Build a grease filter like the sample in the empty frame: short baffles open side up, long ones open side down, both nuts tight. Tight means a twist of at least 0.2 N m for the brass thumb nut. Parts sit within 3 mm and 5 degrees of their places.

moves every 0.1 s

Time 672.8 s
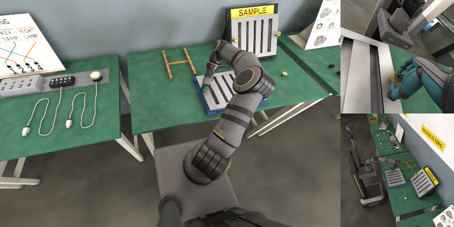C560 R549643369500600500444500417018t514518591i514561591m505536562e563576317

R501500499500505500500
R500500500500510500500i500495500
R500500500500522500500t500502500i500495500
R500500500500536500500t500500499i500497499
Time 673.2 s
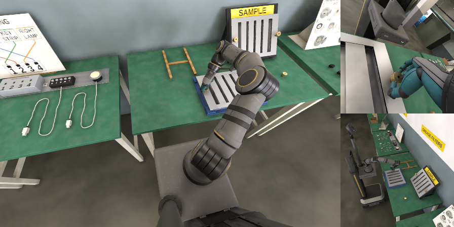C560 R550643369500600500430500429013t514521591i514556592m505536562e565575316

R501499500500548500500t500504497i501495497m500500498
R501499501500556500500t501508497i501492496m500500497
R501499501500560500500
R501499500500561500500t502509497i502490496m500500497
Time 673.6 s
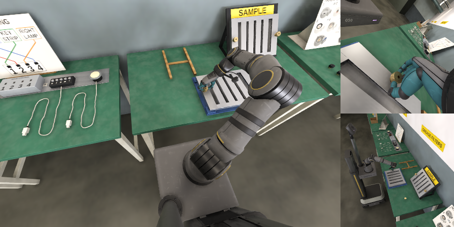C560 R549643369500600500400500491012t514521590i514556591m505536559e567567305

R501499500500560500500m500500497
R501499499500560501500t501509497
R501499499500561501500m500500497
R501499499500561500500
